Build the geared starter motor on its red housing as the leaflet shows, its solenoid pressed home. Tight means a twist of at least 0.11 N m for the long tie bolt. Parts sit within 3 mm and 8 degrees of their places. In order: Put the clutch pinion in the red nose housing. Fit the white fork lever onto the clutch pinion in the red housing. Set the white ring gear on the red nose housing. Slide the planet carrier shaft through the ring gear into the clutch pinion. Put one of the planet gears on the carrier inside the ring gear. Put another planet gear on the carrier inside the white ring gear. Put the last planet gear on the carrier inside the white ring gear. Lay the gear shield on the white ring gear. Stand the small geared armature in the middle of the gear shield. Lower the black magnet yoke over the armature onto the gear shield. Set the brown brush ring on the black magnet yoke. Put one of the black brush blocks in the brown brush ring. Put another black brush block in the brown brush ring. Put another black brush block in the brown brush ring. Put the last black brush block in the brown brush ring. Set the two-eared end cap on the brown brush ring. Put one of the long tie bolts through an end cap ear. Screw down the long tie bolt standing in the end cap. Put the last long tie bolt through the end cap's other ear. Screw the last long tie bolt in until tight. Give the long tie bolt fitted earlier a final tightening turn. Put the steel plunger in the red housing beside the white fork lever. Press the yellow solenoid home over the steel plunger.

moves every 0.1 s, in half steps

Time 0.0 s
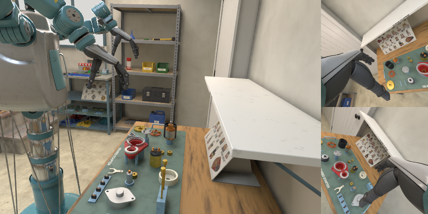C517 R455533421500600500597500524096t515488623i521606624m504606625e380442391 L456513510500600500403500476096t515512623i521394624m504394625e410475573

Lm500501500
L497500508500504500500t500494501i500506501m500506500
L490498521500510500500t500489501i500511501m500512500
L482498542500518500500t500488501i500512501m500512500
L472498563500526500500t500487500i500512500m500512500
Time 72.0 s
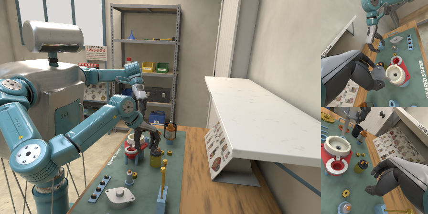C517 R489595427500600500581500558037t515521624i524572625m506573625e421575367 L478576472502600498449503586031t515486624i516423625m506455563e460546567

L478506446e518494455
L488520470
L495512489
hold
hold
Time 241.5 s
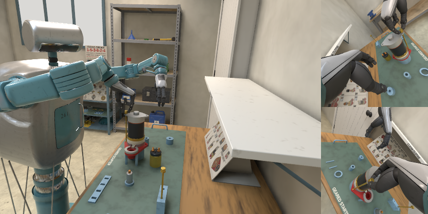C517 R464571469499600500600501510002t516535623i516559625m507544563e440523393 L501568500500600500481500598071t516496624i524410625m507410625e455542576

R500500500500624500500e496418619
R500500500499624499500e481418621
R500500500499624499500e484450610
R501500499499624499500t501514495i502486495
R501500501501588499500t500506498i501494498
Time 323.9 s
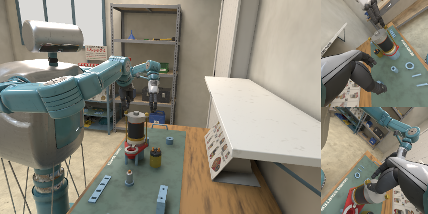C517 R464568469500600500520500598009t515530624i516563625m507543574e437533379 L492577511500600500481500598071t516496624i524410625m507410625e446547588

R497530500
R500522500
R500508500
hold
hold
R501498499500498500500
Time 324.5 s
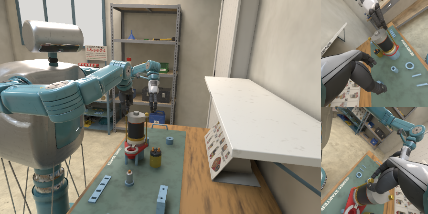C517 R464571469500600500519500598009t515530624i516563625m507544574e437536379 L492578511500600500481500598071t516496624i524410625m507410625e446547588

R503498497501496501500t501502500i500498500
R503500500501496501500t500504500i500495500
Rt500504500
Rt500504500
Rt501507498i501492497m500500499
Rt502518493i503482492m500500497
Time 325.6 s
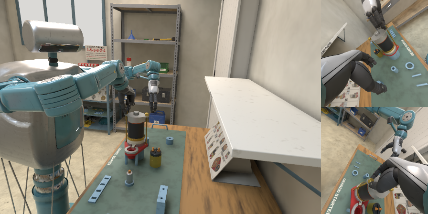C517 R464571469499600500553501585000t511536623i517558625m507544569e435531378 L492578511500600500481500598071t516496624i524410625m507410625e446547588

R500498497499588499500
R500498497499588499500t510525489i504474487m500500497
R500498497500588500500i503475488m500500497
R500498497500588500500t510524490m500500497
R499498499499588499500t510523490i503477489m500501497
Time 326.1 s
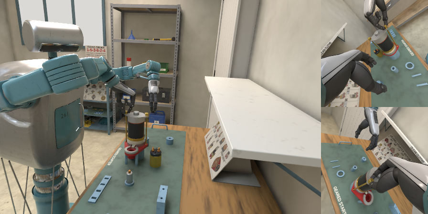C517 R464571469499600501597501523000t511536623i517558625m507544565e437519389 L492578511500600500481499598071t516496624i524410625m507410625e446547588

R499498499499582499500t510523491i503478490e512464578
R499498499499552499500t511522491
R499498499500520500500
Rt512522491i504480491
hold
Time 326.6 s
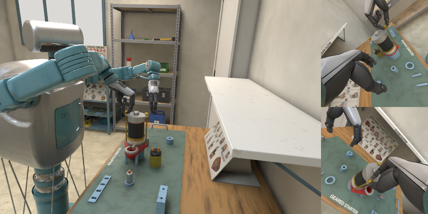C517 R464571469500600501599500484001t512535623i516558625m507545563e439514399 L492578511500600500481500598071t516496624i524410625m507410625e446547588

hold
Ri502479491
Rt510524490i502477489
Rt510525489
Ri504478490
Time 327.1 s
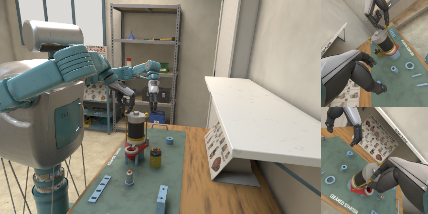C517 R464571468500600500599500484001t513535623i516558625m507545563e439514399 L492578511500600500481500598071t516496624i524410625m507410625e446547588

hold
Rt511524490
hold
R500498503i501476489
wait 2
R500498503500516500500
R500498503500534500500t510523490i502478490
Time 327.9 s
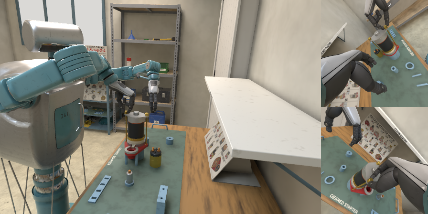C517 R464571468500600500598500480001t515535624i519558625m507545563e439514400 L492578511500600501481499598071t516496624i524410625m507410625e446547588

R500498503500542500500
R499498501500540500500i503480491
R499498501500526500500t511523491i504481492
Ri503480491
Rt509523490i499477489
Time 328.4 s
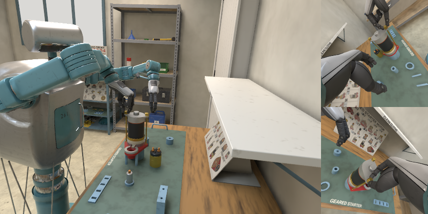C517 R463571468500600500590500455001t516535624i521558625m507545563e440513407 L492577511500600501481499598071t516496624i524410625m507410625e446547588

hold
Rt510523490i502479490
Ri503480491
hold
R499498501500514500500e493482515
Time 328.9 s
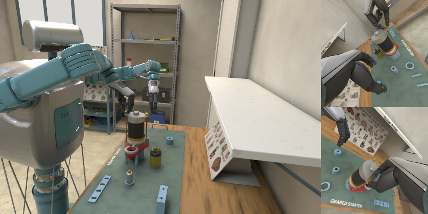C517 R463571468500600500590500456001t516535624i519558625m507545563e440513407 L492577511500600501481499598071t516496624i524410625m507410625e446547588

R500498503500538500500i501477490e487466541
R501498504500544500500t509524489i500476488e485464545
Rt510525489
Rt512524489i503478490
R500498500500502500500i503479491
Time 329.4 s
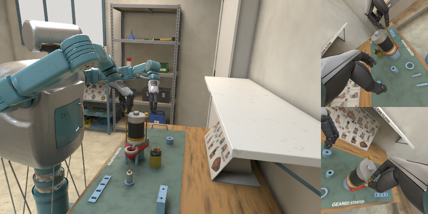C517 R464571468500600500578500437001t515535624i516558625m507545563e438508413 L492578511500600500481499598071t516496624i524410625m507410625e446547588

hold
Rt510524490i502478490
Ri497474487
Rt507518493i496475487
Rt504507498i503491497
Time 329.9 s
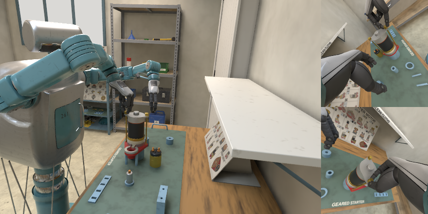C517 R464571468500600500578500437002t515535624i517557625m507545563e438508414 L492578511500600500481500598071t516496624i524410625m507410625e446547588

Rt503500500i508500501
Ri506501500
Rt502499500i503502500
Rt502499499i502502499
Rt500498499i498504500m500499503
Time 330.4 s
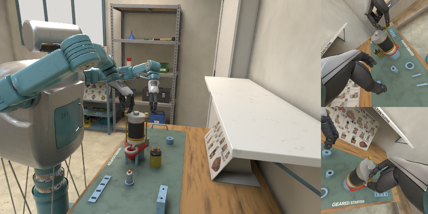C517 R463571469500600500577500437005t517532624i526559625m507545563e438508414 L492578511500600500481500598071t516496624i524410625m507410625e446547588

Rt500498500i497503501m500499505
Rt499498500
Ri497501500m500500503
Ri495501500m500500504
Rt499500501m499500505
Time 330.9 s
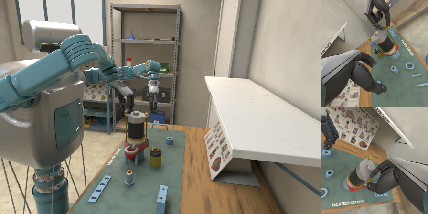C517 R464571468500600500577500437009t517530624i521563626m507544569e438508414 L492578511500600500481500598071t516496624i524410625m507410625e446547588

Ri496501500m499500505
hold
Rt499500500i498500499m500500502
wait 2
Ri499500500
R501502501
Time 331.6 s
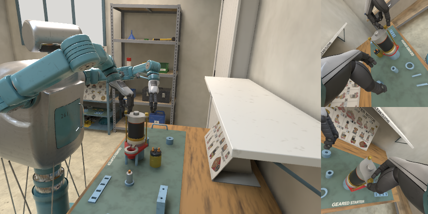C517 R464571468500600500577500437009t515530624i516564625m506544574e438508414 L492578511500600500481500598071t516496624i524410625m507410625e446547588

hold
hold
hold
R500500500500466500500
R500500500500438500500t500503500i500498500
R500500497500450500500t500505500i500496500
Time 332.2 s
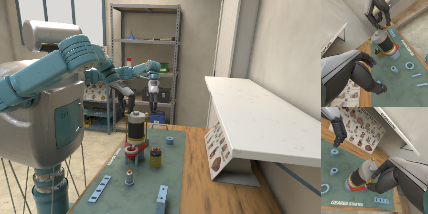C517 R464571469500600500589500455008t515530624i515563625m506544574e438508409 L492578511500600500481500598071t516496624i524410625m507410625e446547588

Ri500496500
Ri500495500
Rt500501500i500499500
Rt502519493i503483493m500500498
Rt505536483i507467482m500500497
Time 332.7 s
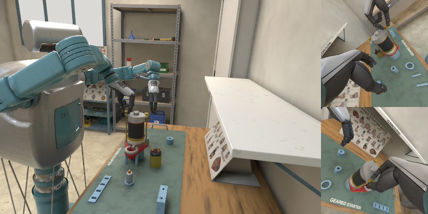C517 R464571468500600500593500463001t515534624i516558625m506544573e437509406 L492578511500600500481500598071t516496624i524410625m507410625e446547588

Rt507546472i510459472m500500497
R501500501501504499500m500500497
R501500501501522499500t507545472i510459472m500500497
R501500501500542500500m500500497e501494538
R501500501499552501500t507543474i509460473m500500497
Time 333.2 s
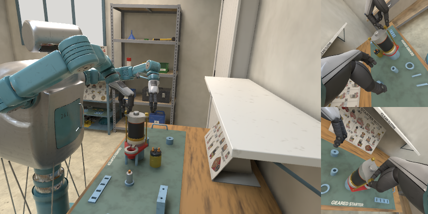C517 R464571469500600500584500445000t513536624i516557625m506544569e438508410 L492578511500600501481499598071t516496624i524410625m507410625e446547588

R501500499500556500500t508540477i508462476m500500497
R501500499500556500500t510537480i508465479m500500497
R499500499500550500500t511535482i506467481m500500497
R499500499500532500500t512534483i505470483m500500497
Rt514532484i505471484
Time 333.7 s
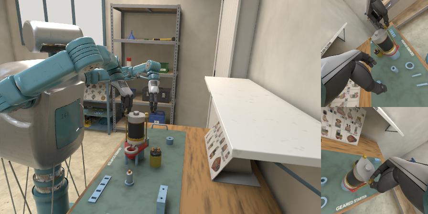C517 R464571469501600500556500417000t508537623i518556624m506544564e438509420 L492578511500600500481500598071t516496624i524410625m507410625e446547588

Rt515531485i505472485m500501498
Rt515530486i504473486
hold
Rt516530486i505474487
Ri504474487
Rt509516495i502486495
Rt500501500i501500500
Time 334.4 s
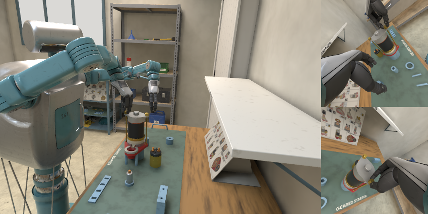C517 R464571469501600500556500417000t509536623i517557625m506545563e438509420 L492578511500600500481500598071t516496624i524410625m507410625e446547588

Rt500499500i500501500
Rt500499500i499501500
Rt500499499i499501499
Rt500498499i499502499
Rt501496499i500503499
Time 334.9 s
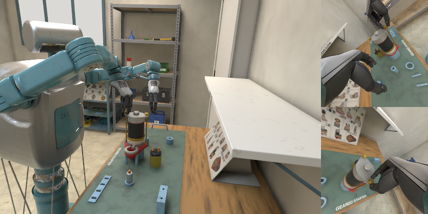C517 R464571469501600500556500417005t508533623i517560625m506545563e438509420 L492578511500600500481500598071t516496624i524410625m507410625e446547588

Rt500497500i500503500
Rt501497501m500500501
Rt503499501i499500501m500499505
Rt505500501i499500501m500498507
Rt505500501i499500501m500499507
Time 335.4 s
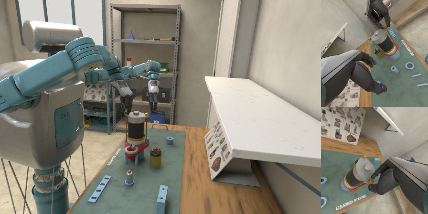C517 R464571469501600500556500417009t512530624i516563625m506543568e438509420 L492578511500600500481500598071t516496624i524410625m507410625e446547588

Ri499501500m500501504
R500500500m500500502
Rm500500502
hold
Rt501500500m500500502
Rm500500502
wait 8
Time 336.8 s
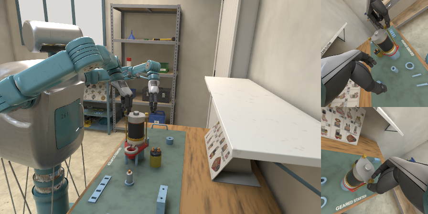C517 R464571469501600500556500417009t515529624i515564625m507543574e438509420 L492578511500600500481500598071t516496624i524410625m507410625e446547588

hold
hold
hold
hold
hold
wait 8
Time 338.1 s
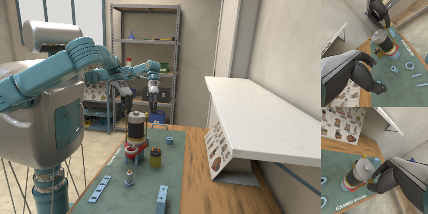C517 R464571469501600500556500417009t515529624i515564625m507543574e438509420 L492578511500600500481500598071t516496624i524410625m507410625e446547588

hold
R500486500
R500474500
R500468500e489480500
R500470500
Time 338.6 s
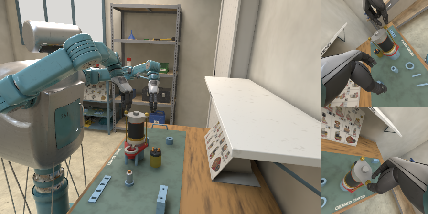C517 R464566469501600500556500417009t515529624i515564625m507543574e437507419 L492577511500600500481500598071t516496624i524410625m507410625e446547588

R500480500
hold
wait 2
Rt500499500i500502500m500500501
Rt500491502i500512502m499501512
Rt500476502i502526502m498511532
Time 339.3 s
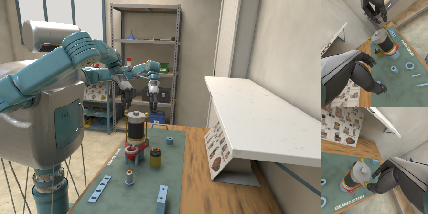C517 R464565469501600500556500417013t515527625i515567626m506543577e436506419 L492578511500600500481500598071t516496624i524410625m507410625e446547588

Rt500465500i505533500m498538547
Rt501468497i505527498m498558538
Ri507517497m502547518
Rm502530503
Rm502512499
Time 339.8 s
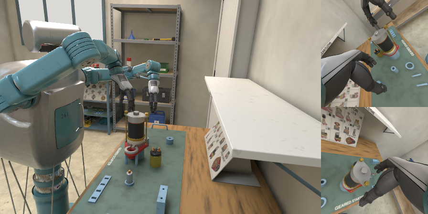C517 R464565469501600500556500417096t515489623i523604625m506601626e436506419 L492578511500600500481500598071t516496624i524410625m507410625e446547588

hold
hold
R503500483500498500500t500504501i500494501m500494500 L486492500
R509500463500496500500t500510501i500489501m500489500e491484467 L469482497
R514506437499494501500t500514501i500488500m500488500e484478443 L448466492
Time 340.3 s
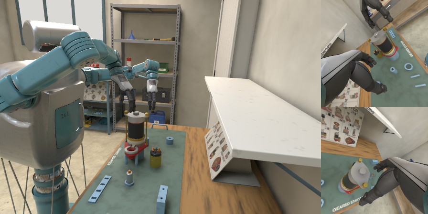C517 R465565465500600500557500418092t516493624i524599626m506601625e436504416 L489576511500600500481500598071t516496624i524410625m507410625e445546589

R515510418499492501500t500513500i500489500m500488500e485488425 L431456492
R518522410500490500500t500511500i500489500m500488500e490506412 L421452490
R520534408500490500500t499512500i500488500m500488500e490516409 L419450492
R518546413500490500500t500513500i500489500m500488500e491526416 L419452492
R517556420500490500500t500511500i500488500m500488500e491530425 L425454492499502501500
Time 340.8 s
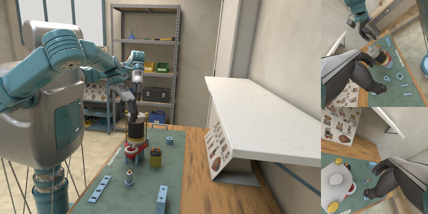C517 R469572443500600500564500423054t515513625i524580625m506582625e433506394 L469564509501600501481500598071t516496624i524410625m507410625e440541593

R515566427500492500500t500509500i500495500m500495500 L441464494
R514574434499494501500t500502500i500495500m500495500 L459474495
R514578439497494500500t500503500m500497500 L479488498
R514582445499494499500t500504499i500496499m500497499
R511582448500494500500t501518496i499490498m500491497
